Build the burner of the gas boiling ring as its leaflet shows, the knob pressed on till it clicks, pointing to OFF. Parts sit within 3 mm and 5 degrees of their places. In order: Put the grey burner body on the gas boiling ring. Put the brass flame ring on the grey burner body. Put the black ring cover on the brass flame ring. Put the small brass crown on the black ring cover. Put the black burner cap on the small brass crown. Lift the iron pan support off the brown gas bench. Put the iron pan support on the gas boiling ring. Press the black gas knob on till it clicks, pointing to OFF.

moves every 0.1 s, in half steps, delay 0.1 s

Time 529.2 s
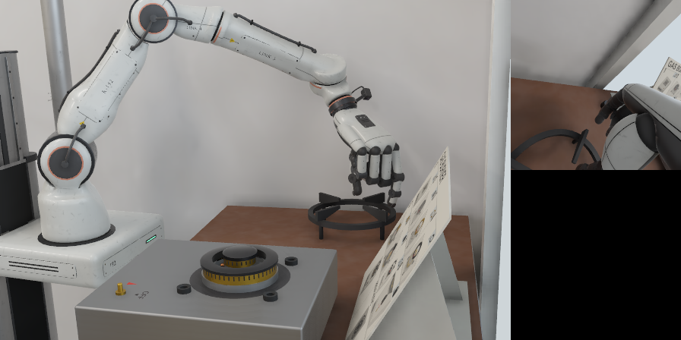C514 R562603596498600502558503419055t522514677i521619678m509562605r486557594l469555584e445501601

hold
hold
hold
hold
hold
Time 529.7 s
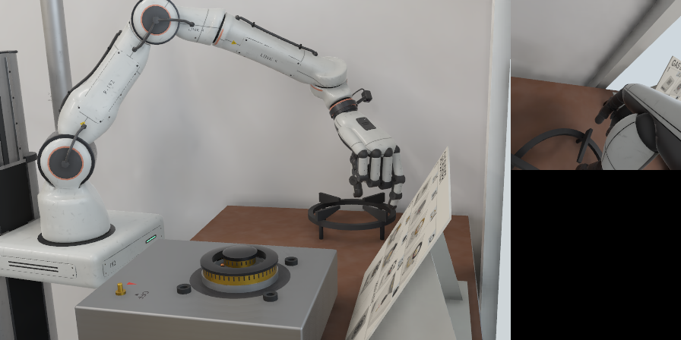C514 R563604597498600503559503419055t522514677i521619678m509562605r486557594l469555584e445502601

R497496502
hold
hold
hold
R498512497
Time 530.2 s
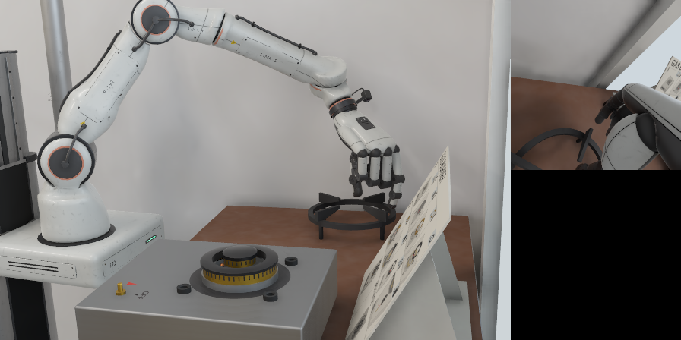C514 R563604597498600503559503419055t522514677i521619678m509562605r486557594l469555584e445502601

R500526496501498502500
R498534497
R496532498
R496526498
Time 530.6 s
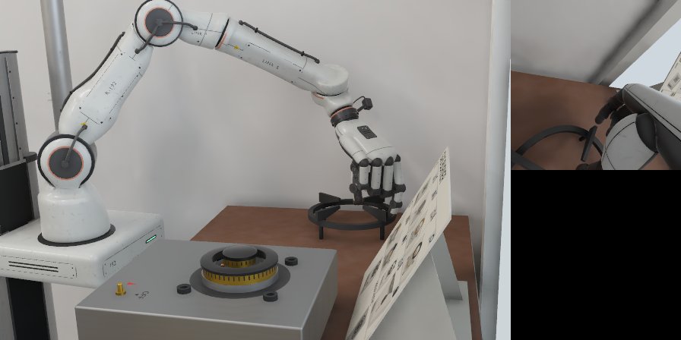C514 R563610597497600503559504420055t522514677i521619678m509562605r486557594l469555584e447503601

R497516499
R499506498
hold
hold
